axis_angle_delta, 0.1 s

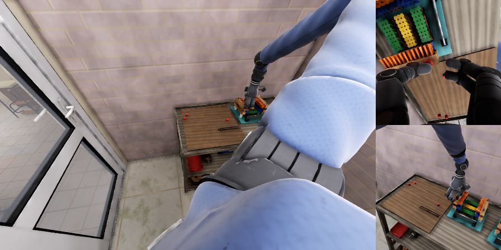R 338 -956 154, 0 0 -100, -55 83 0, 28, tips 0 -26 158, 15 24 160, -15 24 160. Base. Head -46 44. Camera 109 -69 735, 49 -51 -70, -72 -69 0

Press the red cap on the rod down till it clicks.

position: 0.0 0.0 -0.6; rotation: 0.91 0.25 0.34 0.1; thumb: 0.0 -0.1 0.0; index: 0.0 0.1 0.0; middle: 0.0 0.0 0.0
base: 0.0 0.0 0.0
